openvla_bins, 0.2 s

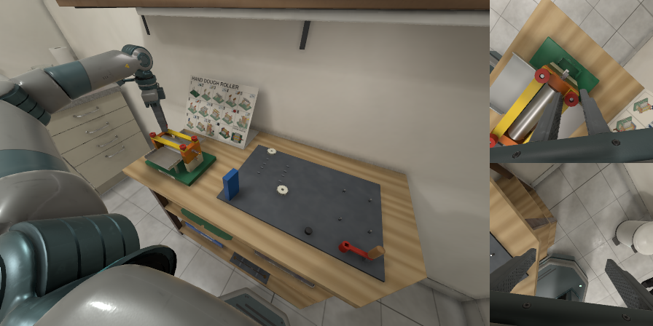R 560 252 258, 0 72 70, 29 67 -69, 128. L -355 -162 720, 0 72 70, -34 -66 67, 33. Base. Head 29 44. Camera 546, 0 -72 -70

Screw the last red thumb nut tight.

128 128 128 128 128 128 255 128 128 128 128 125 125 66 128 128 128 128 128
